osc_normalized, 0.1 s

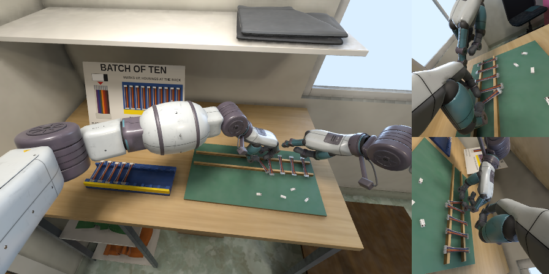R 653 -359 90, 42 -10 -90, 57 80 17, 0, tips 44 96 117, 40 136 150, 8 49 80. L 671 -208 30, 2 -8 -100, -25 96 -8, 4, tips 24 -40 133, 27 -74 134, 8 -55 92. Base. Head 0 46. Camera 203 0 630, 70 0 -72, 0 -100 0

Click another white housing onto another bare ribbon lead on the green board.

[0.000, 0.000, 0.000, 0.000, 0.000, 0.000, 1.00, 0.000, 0.000, 0.000, 0.000, 0.000, 0.000, 0.000, 0.000, 0.000, -0.006, -0.007, -0.021, 0.000, 0.000, 0.000, 0.96, 0.000, 0.000, 0.000, 0.000, 0.000, 0.000, 0.000, 0.000, 0.000, 0.000, 0.000, 0.000, 0.000, 0.000]
